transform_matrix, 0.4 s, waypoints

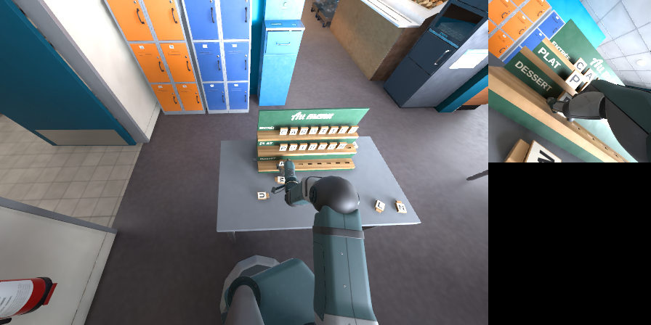R 344 606 45, 28 60 -75, 36 66 66, 0, tips 58 46 116, 21 42 64, 5 49 120. Base. Head 70 58. Camera -36 238 828, 18 50 -84, 94 -34 0
matrix: -0.892 0.355 0.279 0.344 0.451 0.664 0.597 0.606 0.027 0.658 -0.753 0.045; gripper: 0.000; thumb: 0.058 0.046 0.116; index: 0.021 0.042 0.064; middle: 0.005 0.049 0.120
base: 0.000 0.000 0.000
head: 1.220 1.005

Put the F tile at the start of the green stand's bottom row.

matrix: -0.893 0.354 0.277 0.345 0.449 0.665 0.597 0.606 0.027 0.658 -0.753 0.046; thumb: 0.059 0.038 0.118; index: 0.021 0.041 0.064; middle: 0.004 0.053 0.122
base: 0.000 0.000 0.001
head: 1.218 1.005
